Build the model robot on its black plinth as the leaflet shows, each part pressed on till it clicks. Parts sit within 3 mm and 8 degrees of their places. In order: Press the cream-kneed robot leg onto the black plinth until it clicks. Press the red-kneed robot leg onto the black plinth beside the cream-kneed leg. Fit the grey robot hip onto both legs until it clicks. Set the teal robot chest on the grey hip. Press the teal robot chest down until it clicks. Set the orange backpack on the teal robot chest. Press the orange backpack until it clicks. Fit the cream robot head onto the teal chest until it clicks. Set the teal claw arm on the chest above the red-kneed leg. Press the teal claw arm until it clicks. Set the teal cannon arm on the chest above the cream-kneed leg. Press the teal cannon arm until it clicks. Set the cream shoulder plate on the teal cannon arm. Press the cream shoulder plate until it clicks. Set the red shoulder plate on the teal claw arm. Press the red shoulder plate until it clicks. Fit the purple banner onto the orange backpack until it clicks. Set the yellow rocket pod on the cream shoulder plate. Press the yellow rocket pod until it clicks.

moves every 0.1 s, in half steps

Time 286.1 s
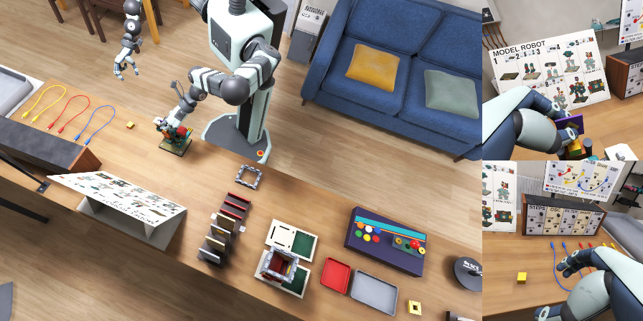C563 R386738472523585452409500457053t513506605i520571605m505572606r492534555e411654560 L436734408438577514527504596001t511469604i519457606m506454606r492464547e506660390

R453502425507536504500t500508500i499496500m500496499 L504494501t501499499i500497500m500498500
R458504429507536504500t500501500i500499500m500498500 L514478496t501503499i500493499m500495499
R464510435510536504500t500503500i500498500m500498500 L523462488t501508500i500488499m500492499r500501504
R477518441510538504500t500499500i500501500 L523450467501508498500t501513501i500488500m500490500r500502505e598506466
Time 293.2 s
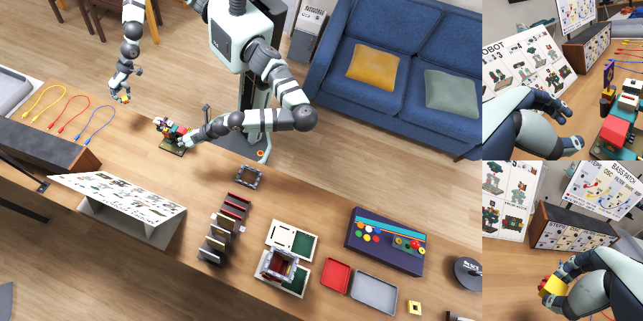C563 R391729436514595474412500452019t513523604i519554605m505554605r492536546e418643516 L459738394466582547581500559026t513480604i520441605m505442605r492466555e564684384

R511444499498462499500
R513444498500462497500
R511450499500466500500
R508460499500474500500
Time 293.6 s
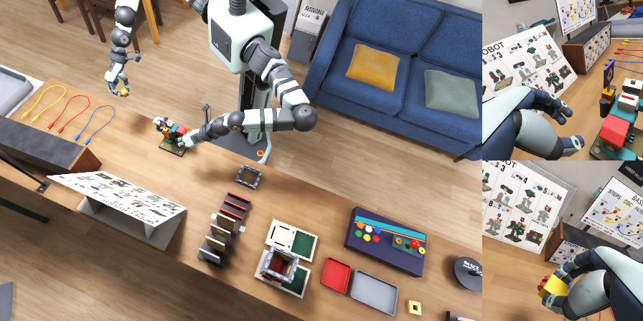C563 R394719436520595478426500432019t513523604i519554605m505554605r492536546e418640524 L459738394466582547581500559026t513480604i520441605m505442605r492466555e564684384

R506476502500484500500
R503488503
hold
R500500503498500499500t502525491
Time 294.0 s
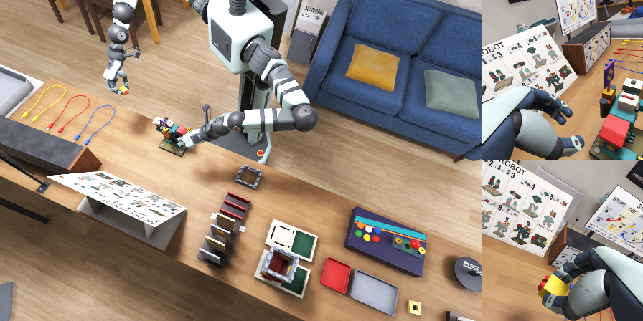C563 R394716436522595479432500427019t513523604i519554605m505554605r492536546e419639525 L459738394466582547581500559026t513480604i520441605m505442605r492466555e564684384

hold
R500500503500500500500
R500498503 B500499502
B500495507
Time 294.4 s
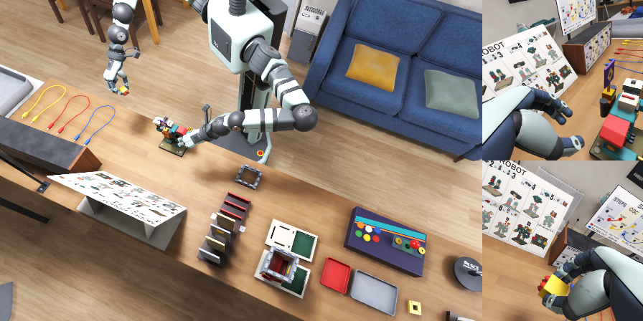C563 R394716435522595479432500427019t512523604i519553605m505554605r492536546e418639525 L459738394466582546581500559026t513480604i520441605m505442605r492466555e564684384

B501490514
B502484522
B503479530
B503474538
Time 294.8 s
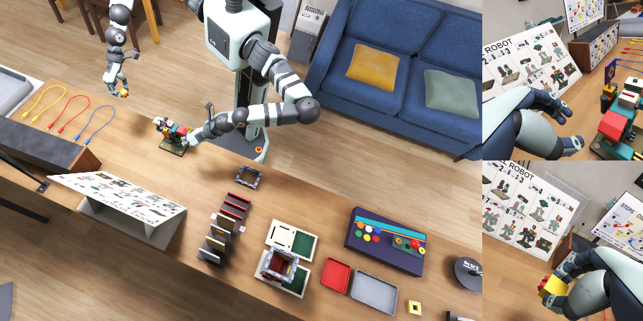C563 R395716432524595481438500422019t512523604i519553605m505554605r492536546e413639524 L462738395462582544576500565026t513480604i520441605m505442605r492466555e567684391

B504470545
B505466551
B506462556
B506458562
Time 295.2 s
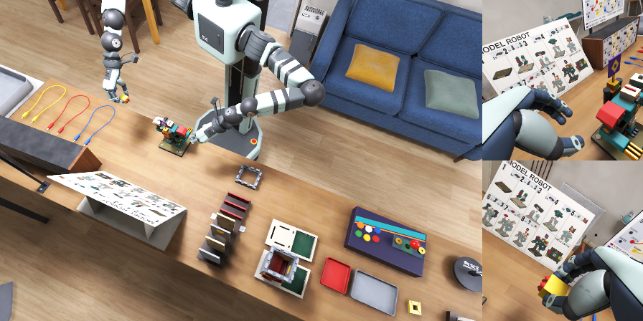C563 R397716424526595485451500413019t512523604i519553605m505554605r492536546e401639518 L469738399456582537564500577026t513480604i520441605m505442605r492466555e573684411

B507454567
B508451571
B509449574
B509448578
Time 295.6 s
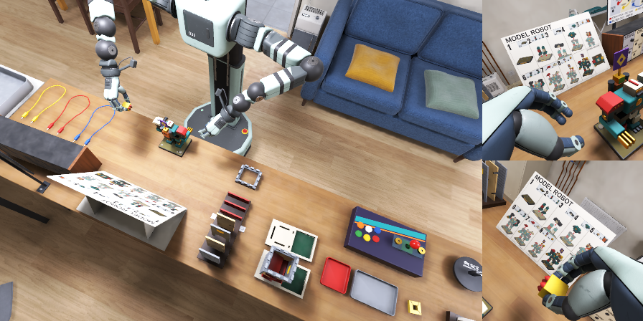C563 R401716414529595491472500404019t512523604i519553605m505554605r492536546e385639507 L477737406449582526546500589026t513480604i520441605m505442605r492466555e576684439

B509446581
B509445582
B510444583
B510444583
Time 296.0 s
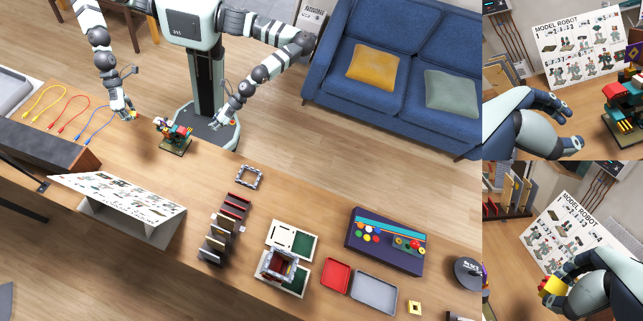C563 R410716404530595499497500400019t512523604i519553605m505554605r492536546e371639490 L486737415444582513522500598026t513480604i520441605m505442605r492466555e573684472

B510444582
B509445580
B509447579
B508449576
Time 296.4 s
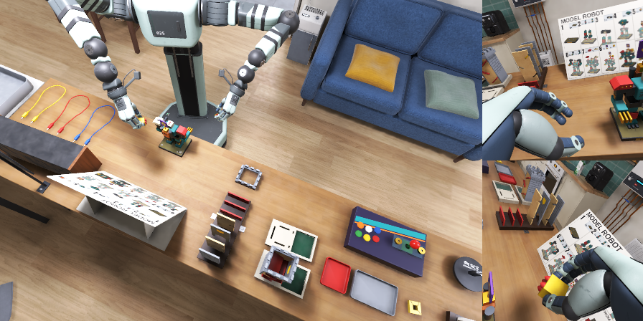C563 R419716397530595506521500402019t512523604i519553605m505554605r492536546e361639470 L490737426442582499498500600026t513480604i520441605m505442605r492466555e561684503

B508451572
B507453568
B507457564
Rt501525490 B506461558
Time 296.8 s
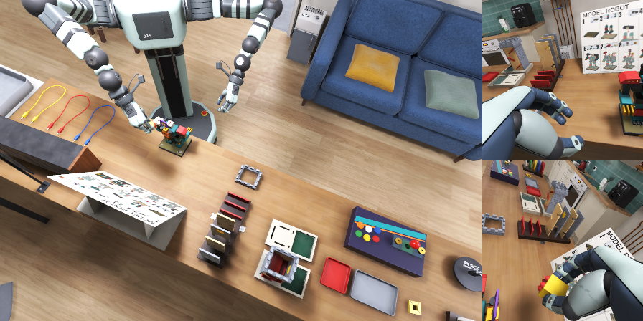C563 R428716392528595512540500408019t512523604i519553605m505554605r492536546e356639452 L492737435444582487478500597026t513480604i520441605m505442605r492466555e545684526

B505464552
B504468546
B504474540
B503479532
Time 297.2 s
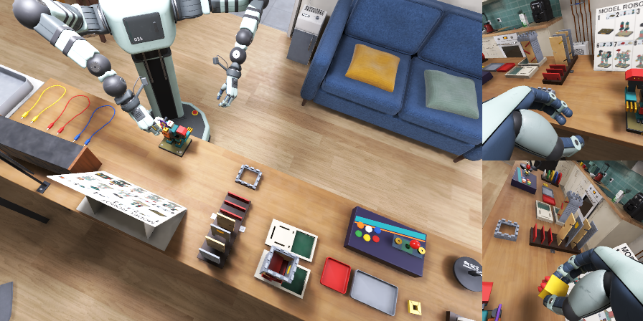C563 R435716391526595516552500415018t511523604i519553605m505554605r492536546e355639439 L492737442446582480465500594026t513480604i520441605m505442605r492466555e532684540

B502483524
B501488517
B501494510
hold
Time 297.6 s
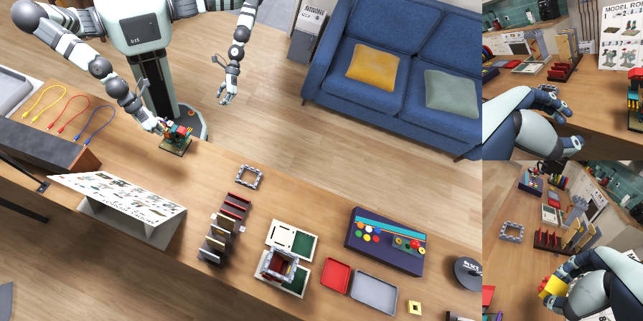C563 R437716390525595517556500417018t511523604i519553605m505554605r492536546e355639434 L492737444447582477461500592026t513480604i520441605m505442605r492466555e526684544

hold
Rt503525491
hold
hold
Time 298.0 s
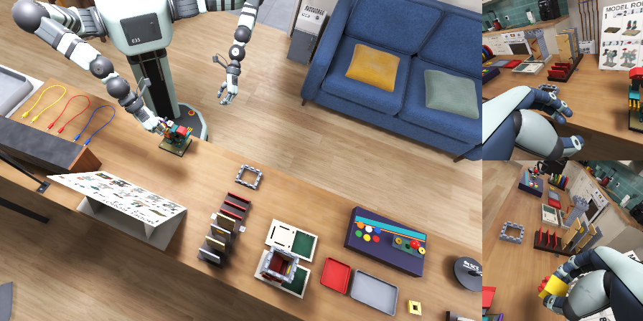C563 R438716391525595517556500417019t511523604i519553605m505554605r492536546e356639434 L493738444447582477461500592026t513480604i520441605m505442605r492466555e526684544

R490488515500492500500
R485478532500482500500
R479468548500472500500
R475468560500464500500
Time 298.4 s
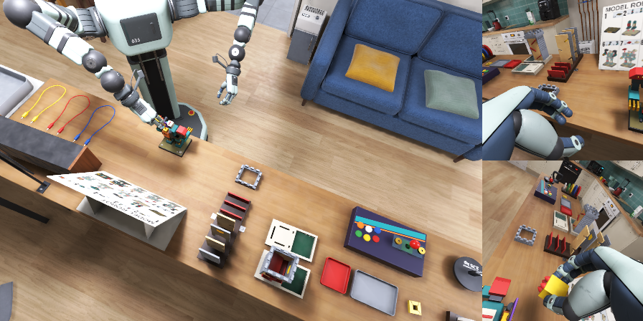C563 R435711398522595521568500427019t511523604i519553605m505554605r492536546e351637437 L492738444447582477461500592026t513480604i520441605m505442605r492466555e526684544

R472492566501462498500
R471522565501462498500
R472554563500462500500
R475576560500464500500
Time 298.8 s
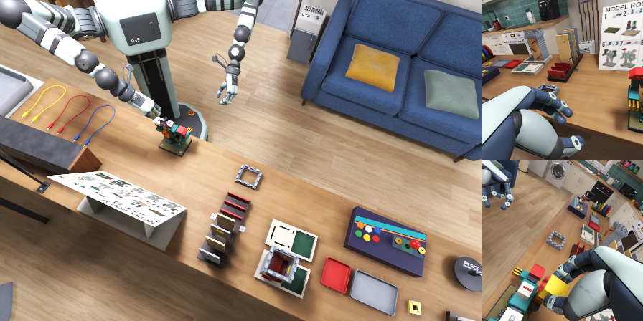C563 R430716411516595525585500447019t511523604i519553605m505554605r492536546e343638437 L492737444447582477461500592026t513480604i520441605m505442605r492466555e526684544

R481576547501474498500t504525491
R488562532501482498500
R491548519500490500500
R495536509
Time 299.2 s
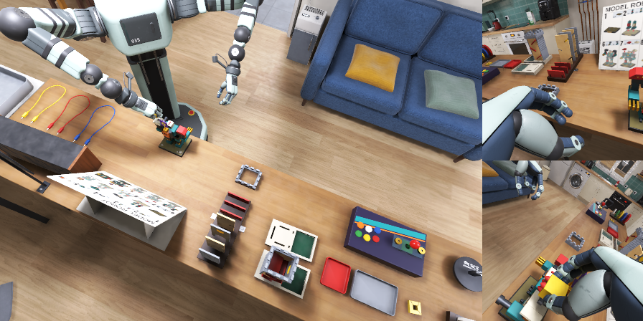C563 R427731418512595528592500460019t512523604i519553605m505554605r492536546e343644432 L492738444447582477461500592026t513480604i520441605m505442605r492466555e526684544

R497518503
hold
hold
hold
R499510502500502500500
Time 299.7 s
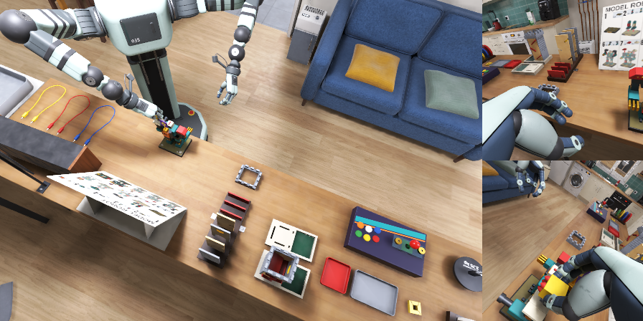C563 R427734418512595528592500460019t512523604i519553605m505554605r492536546e344645431 L492738444447582477461500592026t513480604i520441605m505442605r492466555e526684544

R500522500501504498500
R500522500
R499514502500502500500
R497506503
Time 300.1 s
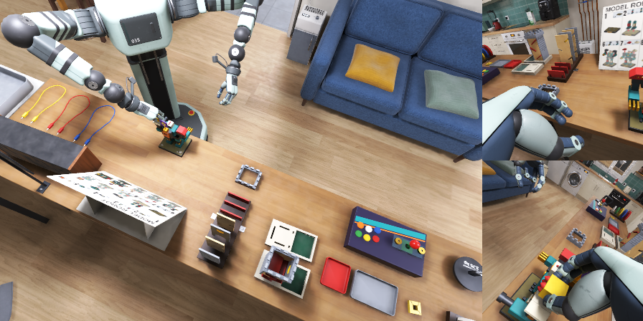C563 R427738418513595528591500458019t512523604i519553605m505554605r492536546e345648429 L492738444447582477461500592026t513480604i520441605m505442605r492466555e526684544

hold
hold
R497500500
hold
hold
hold
R497500500
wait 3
R497500500
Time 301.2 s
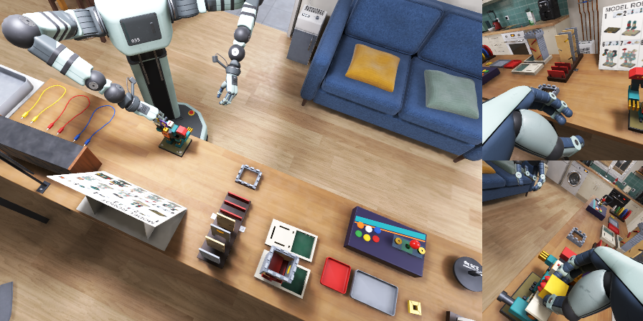C563 R427738418513595528591500458019t512523604i519553605m505554605r492536546e345648429 L492738444447582477461500592026t513480604i520441605m505442605r492466555e526684544

R497502500501502498500
R497506500
R497510500
R497510500
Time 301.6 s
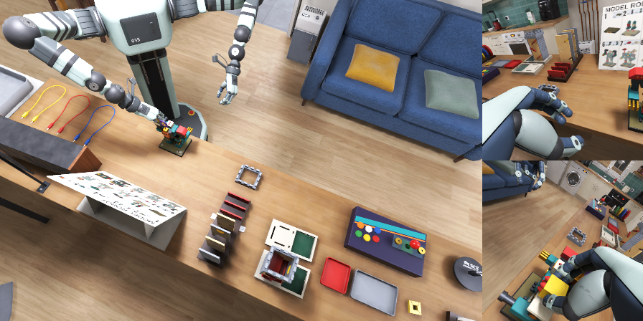C563 R427739418514595527591499458019t512523604i519553605m505554605r492536546e345649428 L492737444447582477461500592026t513480604i520441605m505442605r492466555e526684544

R497512497
R497512497
R498512499
hold
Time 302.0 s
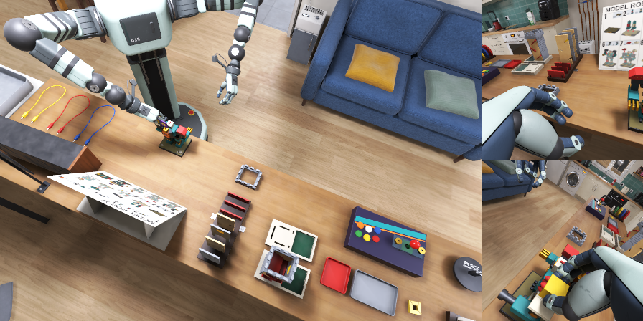C563 R427741418514595527590498457018t512523604i519553605m505554605r492536546e346650427 L492737444447582477461500592026t513480604i520441605m505442605r492466555e526684544

R497500500500500500500
R498500499502500501500
hold
hold
hold
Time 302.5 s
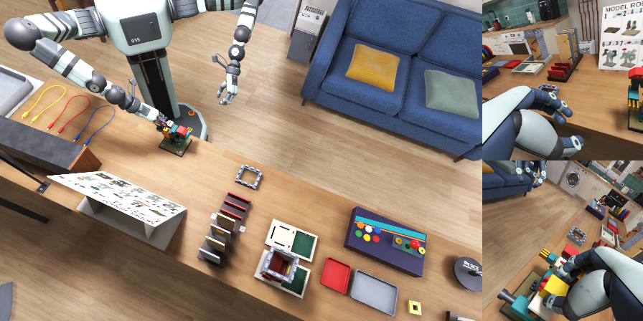C563 R427741418514595527590499457019t512523604i519553605m505554605r492536546e346650427 L492737444447582477461500592026t513480604i520441605m505442605r492466555e526684544

hold
R497500500500500500500
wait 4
R497500500500500500500
hold
hold
hold
Rt502516495i500491497m500492496
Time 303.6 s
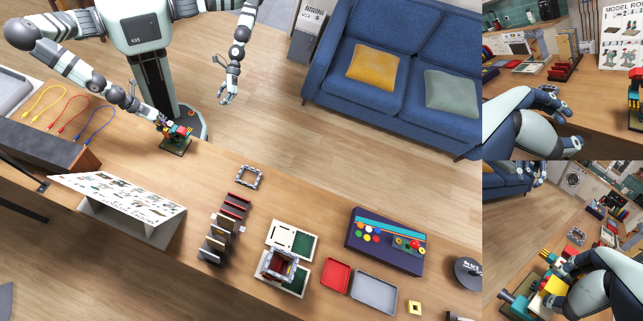C563 R427741418514596526591498458019t512523604i519553605m505554605r492536546e345649427 L492738444447582477461500592026t513480604i520441605m505442605r492466555e526684544

R498500499503500500500t501504499i500498499m500498499
R498500499504500501500t500499500i499500500m500501500
Ri499501500
Rt500499500m500501500
Rt500499500i500501500
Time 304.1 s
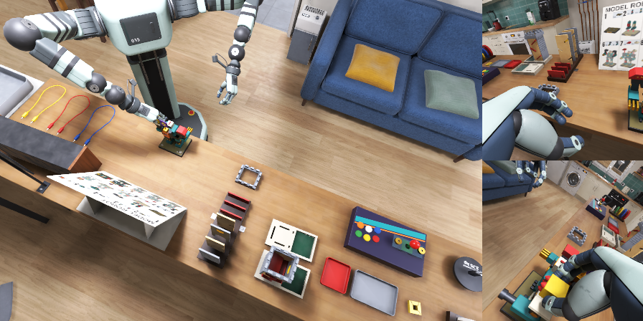C563 R427741418514595527591499458023t512521604i519556605m505556605r492536546e346650427 L492737444447582477461500592026t513480604i520441605m505442605r492466555e526684544

Rt500496500i500503500m499504500
Rt500494500i500508500m500508500r500499503
Rt501492500i501510500m500513500r500499504
Rt501491500i501510500m500516499r500500505
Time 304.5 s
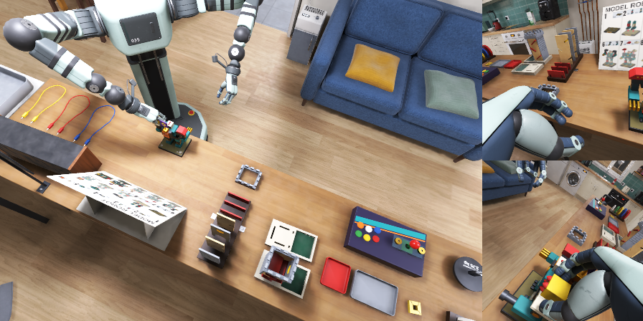C563 R427741418514595527591499457038t512514604i519565605m505565605r492535550e346650427 L492737444447582477461500592026t513480604i520441605m505442605r492466555e526684544

Rm500514499r500499505
Rt500497500r500499504
Rr500499503
Rm500502500
Rr500500501
Rm501500500r500500501
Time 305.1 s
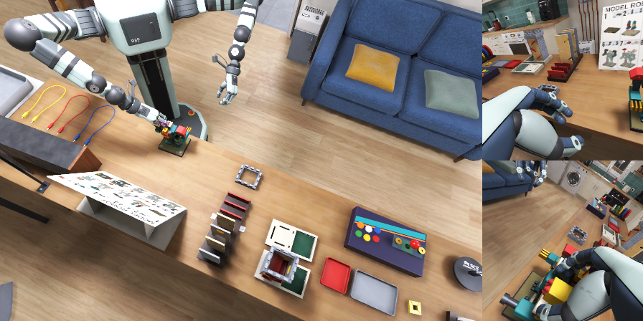C563 R427741418514595528591499457049t512509604i520569605m506574604r492534555e346650427 L492737444447582477461500592026t513480604i520441605m505442605r492466555e526684544

Rm501499500
hold
R500496500m500498501
Rm499498501
R500492500m499498501
R500480500m499498500
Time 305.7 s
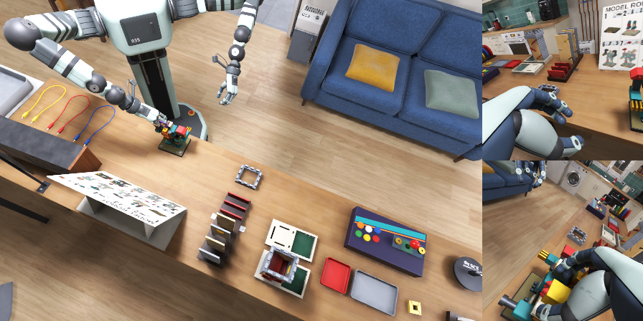C563 R427740418514595528591499458048t512510604i520569605m505571605r492534555e346649427 L492738444447582477461500592026t513480604i520441605m505442605r492466555e526684544

R499472502m500498500
R497472503
R497478503
hold
